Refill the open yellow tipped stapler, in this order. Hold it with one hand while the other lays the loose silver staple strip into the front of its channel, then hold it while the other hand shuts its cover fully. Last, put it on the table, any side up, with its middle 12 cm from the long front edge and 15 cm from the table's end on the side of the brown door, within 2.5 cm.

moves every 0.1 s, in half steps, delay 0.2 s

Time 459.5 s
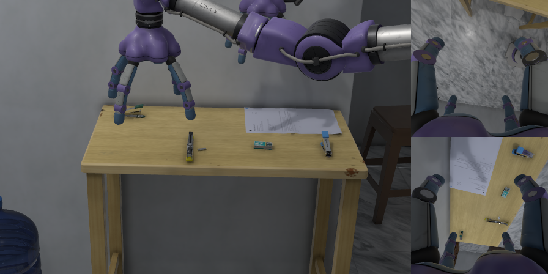C524 R542652743500600500447500415195t500390679i609500679m500609679r391500679 L471645611500600500553500585195t500610679i610500679m500390679r390500679

hold
Ri503500499r497500499
Ri513500494r487500494
Ri523500489r477500489
Ri526500486r474500486
Ri522500486r478500486
Ri516500488r484500488
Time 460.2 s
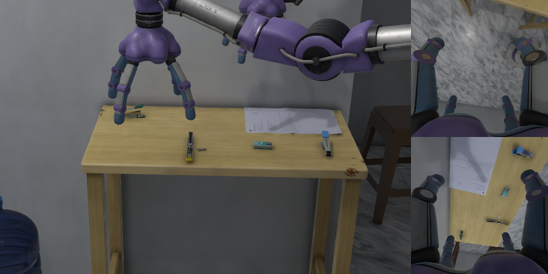C524 R542652743500600500447500415195t500390679i625500672m500609679r375500672 L471645611500600500553500585195t500610679i610500679m500390679r390500679

hold
hold
Lt500499500i497500500m500503500r503500500
Lt500497501i493500502m500507502r507500502
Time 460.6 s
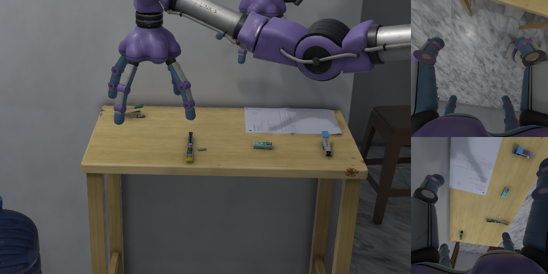C524 R542652743500600500447500415195t500390679i645500659m500609679r355500659 L471645611500600500553500585195t500610679i610500679m500390679r390500679

Lt500480506i487500504m500513504r513500504
Lt500480506i487500504m500513504r513500504
Lt500480505i487500503m500513503r513500503
Lt500480504i487500503m500513503r513500503
Lt500479502i487500502m500513502r513500502
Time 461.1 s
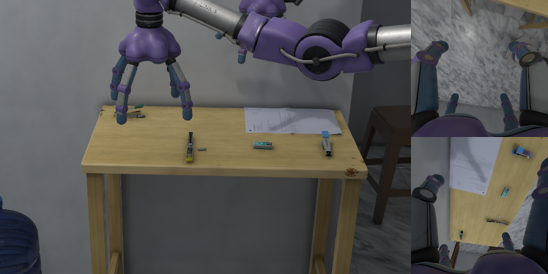C524 R542652743500600500447500415195t500390679i646500658m500609679r354500658 L471645611500600500553500585173t500594684i599500682m500401682r401500682

Lt500479502i487500502m500513502r513500502
Lt500479500i487500501m500513501r513500501
Lt500480499i487500501m500513501r513500501
Lt500480498i487500501m500513501r513500501
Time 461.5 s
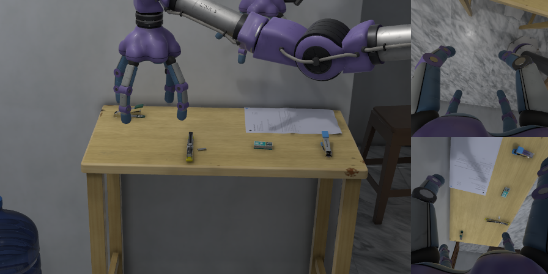C524 R542652743500600500447500415195t500390679i646500658m500609679r354500658 L471645611500600500553500585134t500570687i584500685m500416685r416500685

Lt500479496i487500500m500513500r513500500
Lt500478494i487500499m500513499r513500499
Rt500506500m500494500 L500500500500502500500t500480493i487500499m500513499r513500499
R493504499498502503500t500512500m500488500 L500500500500514500500i487500499m500513499r513500499
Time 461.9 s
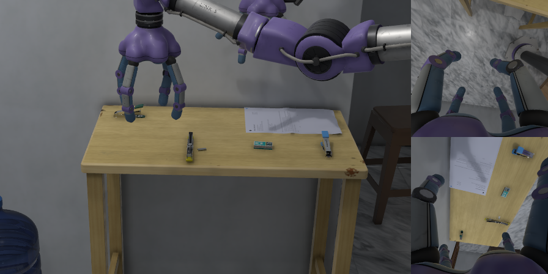C524 R542652743500600500447500415195t500390679i646500658m500609679r354500658 L471645611500600500553500585093t500545686i569500686m500431686r431500686

R481508498495502506500t500512500 L500500500500528500500i487500498m500513498r513500498
R467516494491502511500t500509500m500489500 L500500500500544500500i487500498m500513498r513500498
R452522487488504516500t500506500m500489500 L500500500500560500500i487500497m500513497r513500497
R439532480483502525500t500505500m500489500 L500500500500572500500i487500497m500513497r513500497
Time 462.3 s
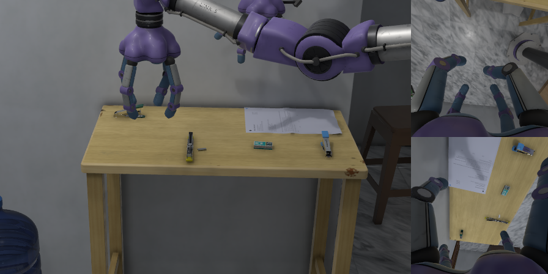C524 R540653742498600498446497416178t500401679i646500658m500599679r354500658 L471645611500600500562500579059t500525679i553500684m500447684r447500684

R433542472481500531500t500505500m500489500 L500500500500578500500i488500496m500512496r512500496
R439546464480498535500t500507500m500489500 L500500500500580500500i490500497m500512496r510500497
R447546458479496537500t500508500m500489500 L500500500500582500500i494500498m500512495r506500498
R459546458480496538500t500508500m500489500 L500500500500582500500m500512495
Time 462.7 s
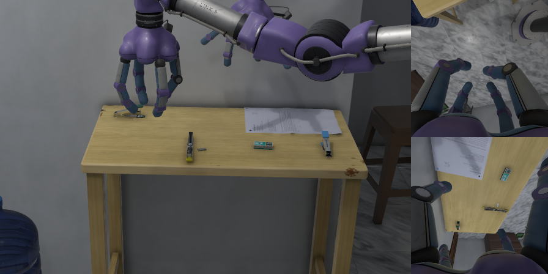C524 R527659738483598487447480418158t500408679i646500658m500586679r354500658 L471645611500600500592500539043t500525679i538500681m500462681r462500681

R469544458483500538500t500508500m500489500 L500500500500582500500m500511496
R481538459486504537500t500508500m500488500 L500500500500578500500m500509497
R490532461486508537500t500508500m500488500 L500500500500576500500m500509497
R499528466489512537500t500508500m500488500 L500500500500576500500m500509497
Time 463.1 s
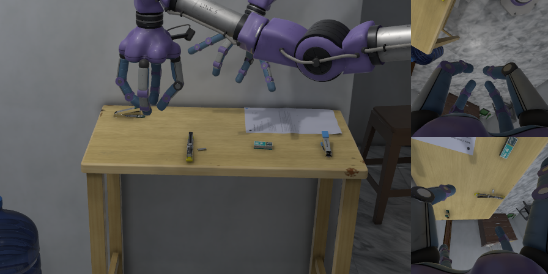C524 R517668728460588474457457421136t500418679i646500658m500574679r354500658 L471645611500600500598500480029t500525679i533500679m500476675r467500679

R502524471491516534500t500508500m500488500 L500500500500578500500m500508496
R504514475494518531500t500511500m500488500 L500500500500576500500m500508496
R505510484495518522500t500511500m500487500 L500500500500570500500m500508496
R506504489496516515500t500512500m500487496 L500500500500554500500m500508497
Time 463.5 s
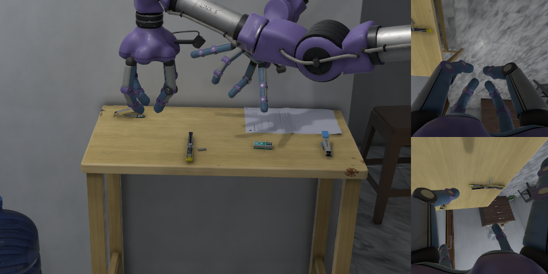C524 R516674721437573472463441428112t500428679i646500658m500560679r354500658 L471645611500600501571501430019t500525679i533500679m500486672r467500679

R505502494498510509500t500512500m500487491 L500500500500540500500m500507497
Rt500513500m500488488 L500500500500524500500m500508496
Rt500513498m500488487 Lm500508496
Rt500513493m500489492 Lm500508495
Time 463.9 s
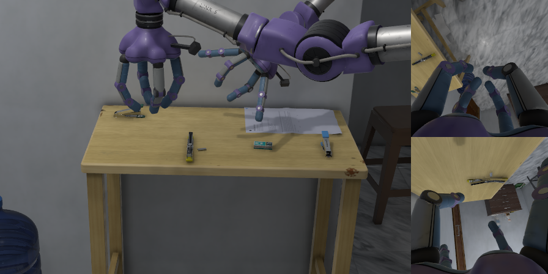C524 R516675719426564478463435434082t500442679i646500658m500544676r354500658 L471645611500600501536501407010t500525679i532500679m500495668r467500679

Rt500512488m500496495 Lm500508495
Rt500511488m500497499 Lm500508495
Rt500512490m500497499 Lm500507495
Rt500508498m500497499 Lm500507495
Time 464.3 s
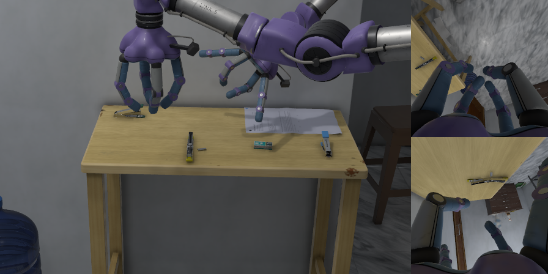C524 R516675719426564478463435434052t500459673i646500658m500531663r354500658 L471645611500600501532501405001t500525679i532500679m500504663r467500679

Rt500502501i497500502m500491495r503500502
Rt500496502i500500499m500499500r500500499
R497496500499504504500t500499497i501500499r499500499
R496492502499508507500t500502497
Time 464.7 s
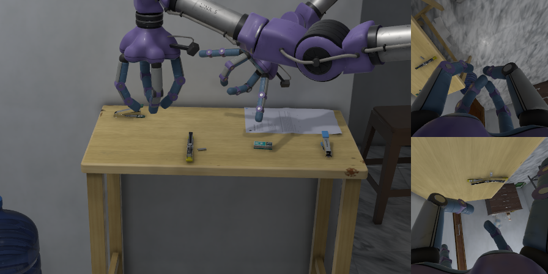C524 R516675719426564478463435434038t500470666i645500658m500527662r355500658 L471645611500600501532501405000t500525679i532500679m500512657r467500679

R498490503500512510500
R498490503498516512500t500503498m500499499
R501492506498520509500t500507496i495500505m500492495r505500505
R505496504499520507500t500501499i499500500m500500501r501500500
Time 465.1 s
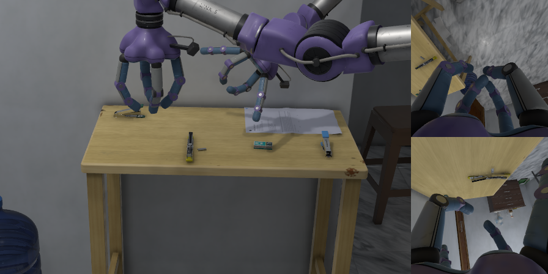C524 R515674719422560482463433436038t500470663i646500657m500527662r354500657 L471645611500600501532501405000t500525679i532500679m500513656r467500679

R509500502499518504500t500502499i498500502m500497499r502500502
R512502497499518502500t500498502i502500498m500505503r498500498
R514506496500516500500i502500498r498500498
R512508492500510497500
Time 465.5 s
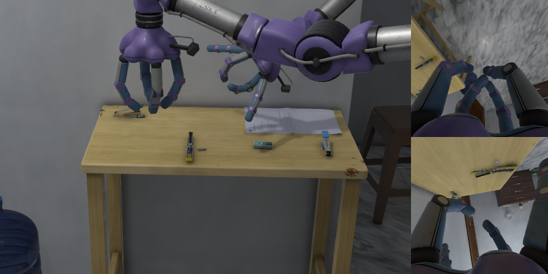C524 R516672720417556492458430442032t500473661i644500659m500525661r356500659 L471645611500600501532501405000t500525679i532500679m500513656r467500679

R508508493500508497500m500501501
R505506494500504497500
hold
hold
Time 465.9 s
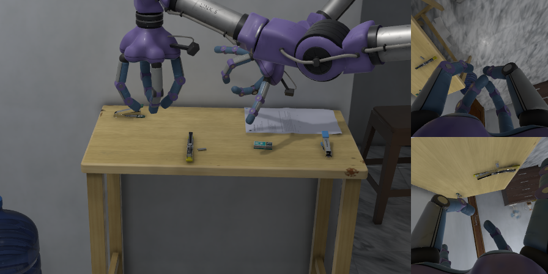C524 R518674720418557499452430446036t500472662i645500658m500528663r355500658 L471645611500600501532501405000t500525679i532500679m500513656r467500679

hold
hold
hold
hold
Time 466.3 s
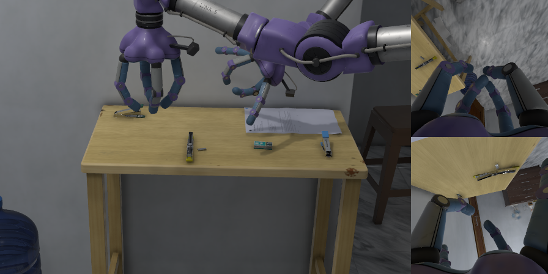C524 R519674719418557500452431446036t500472663i646500657m500528663r354500657 L471645611500600501532501405000t500525679i532500679m500513656r468500679

R499498502502502501500
R499494504
R498492506500504503500
R500490510501506506500
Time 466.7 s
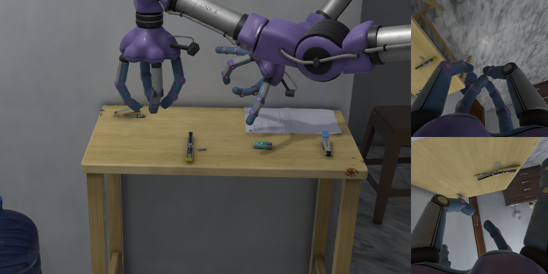C524 R519674719418557501452431446036t500472663i646500657m500528663r354500657 L471645611500600501532501405000t500525679i532500679m500513656r468500679

R498490512503506505500
R499486512505508507500
R497484513504510508500
R499486514504510508500
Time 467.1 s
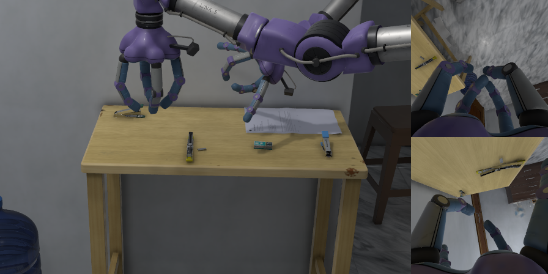C524 R518671722416554505452430447036t500472663i646500657m500528663r354500657 L471645611500600501532501405000t500525679i532500679m500513656r468500679

R501484518505512507500
R504482518505514507500
R502482517505514507500
R505484517505514507500
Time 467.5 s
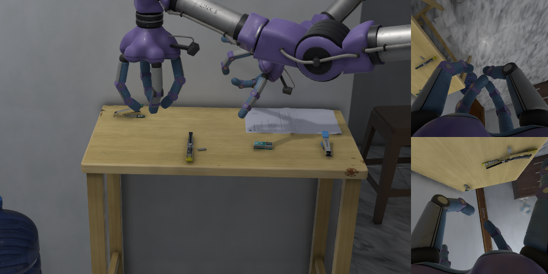C524 R518668726414550514451429449036t500472663i646500657m500528663r354500657 L471645611500600501532501405000t500525679i532500679m500513656r468500679

R506486515506516505500
R507486513505516504500
R507488511506516502500
R509492507506518499500
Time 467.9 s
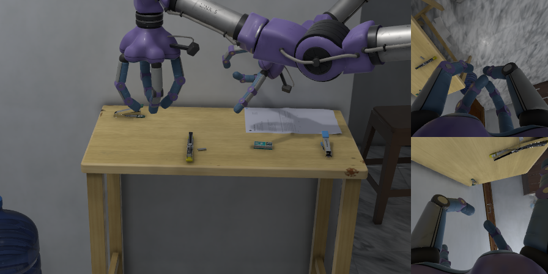C524 R519664729414546524449429452036t500472663i646500657m500528663r354500657 L471645611500600501532501405000t500525679i532500679m500513656r468500679

R509492502506518499500
R511492499504516498500
R512494497502514494500
R512496492502514491500
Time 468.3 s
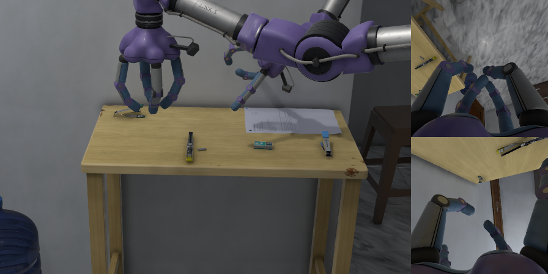C524 R521663731417544535444430455036t500472663i646500657m500528663r354500657 L471645611500600501532501405000t500525679i532500679m500513656r468500679

R510496487502512491500
R509498482500510490500
R509500479499508489500
R508500473499506489500
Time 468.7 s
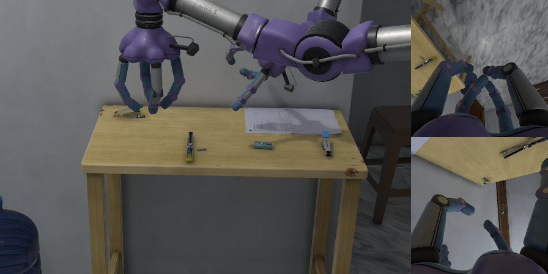C524 R523662729423548542437434460036t500472663i646500657m500528663r354500657 L471645611500600501533501405000t500525679i532500679m500513656r468500679

R506498469497504488500
R505498468496500489500
R503498467496498489500
R503498464496498489500
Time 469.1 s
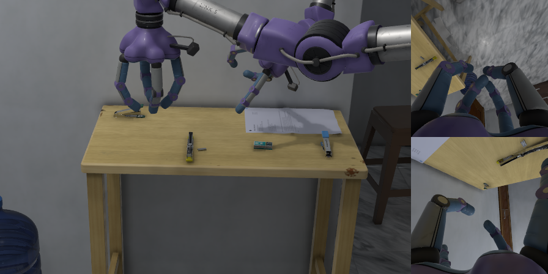C524 R525662723428555543430438463036t500472663i646500657m500528663r354500657 L471645611500600501532501405000t500525679i532500679m500513656r468500679

R500494462497496490500
R499494463497496490500
R500494464496496492500
R499494466496494492500
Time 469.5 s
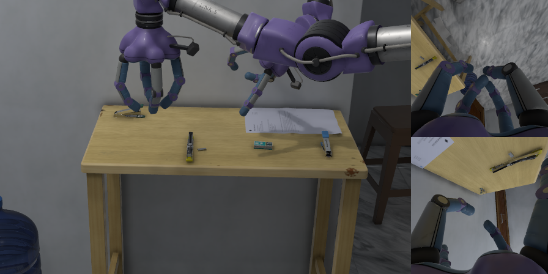C524 R526662715432561540427442463036t500472663i646500657m500528663r354500657 L471645611500600501532501405000t500525679i532500679m500513656r468500679

R499494469496494492500
R498492473497494495500
R499492476498494496500
R499494479498494496500
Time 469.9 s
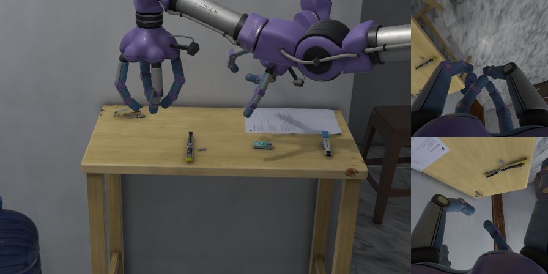C524 R526660708434566536425446462036t500472663i646500657m500528663r354500657 L471645611500600501532501405000t500525679i532500679m500513656r468500679

R499496482498494496500
R500498487
R499498492
R498500496500500500500
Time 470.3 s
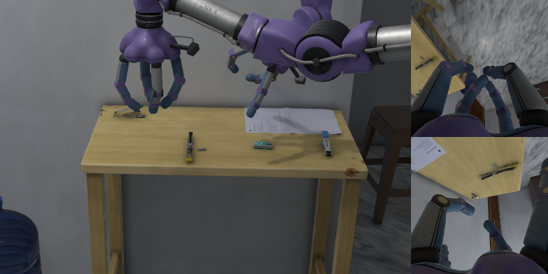C524 R526659704434568532426447459036t500472663i646500657m500528663r354500657 L471645611500600501532501405000t500525679i532500679m500513656r468500679

hold
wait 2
R500500497
R498498496500504500500
R496494492500506503500
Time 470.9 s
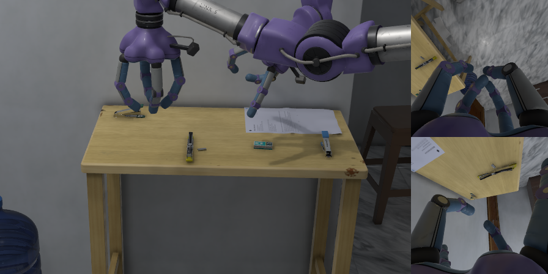C524 R526659704433568531426447459036t500472663i646500657m500528663r354500657 L471645611500600501532501405000t500525679i532500679m500513656r468500679

R496492489501508506500
R496492486501512506500
R494492485501512506500
R494494485503512505500
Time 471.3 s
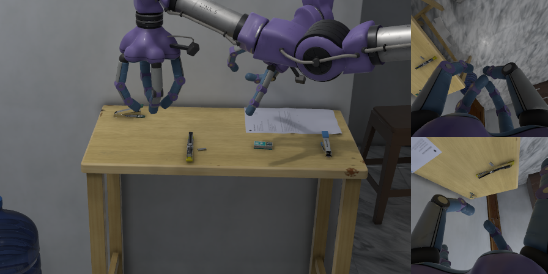C524 R525658702432567530427443462036t500472663i646500657m500528663r354500657 L471645611500600501532501405000t500525679i532500679m500513656r468500679

R494496488506512502500
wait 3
R493498489
R487500487506514502500
R480500487503516502500
